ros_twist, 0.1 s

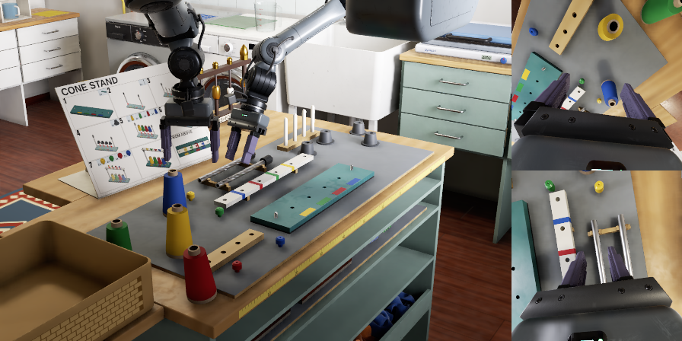R 445 21 80, 0 50 -86, 100 0 0, 41. L 350 310 197, 0 0 -100, 87 49 0, 94. Base. Camera -615 1397 742, 55 -75 -37, -81 -59 -1

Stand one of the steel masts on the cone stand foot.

right_twist: {linear: {x: 0.001, y: 0.004, z: -0.002}, angular: {x: 0.00, y: 0.00, z: 0.00}}
right_gripper: {position: 0.036}
left_twist: {linear: {x: 0.000, y: 0.000, z: 0.000}, angular: {x: 0.00, y: 0.00, z: 0.00}}
left_gripper: {position: 0.094}
cmd_vel: {linear: {x: 0.000, y: 0.000}, angular: {z: 0.00}}
